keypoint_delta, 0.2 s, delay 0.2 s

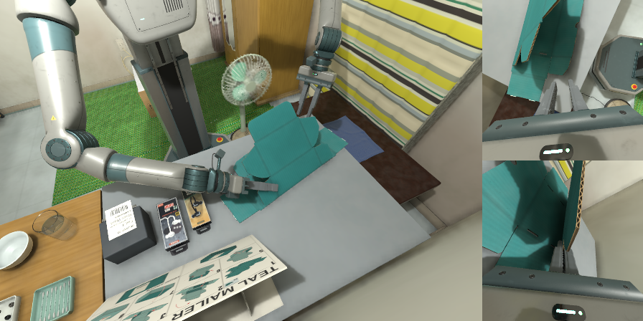R 70 632 359, 89 43 11, 42 -71 -56, 2. L 219 590 672, -21 92 -34, -83 2 56, 30. Base. Camera 661, -5 80 60, 100 6 0

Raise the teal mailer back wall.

R517480476477519533477535533 L419521523526478433481480475 B500500500
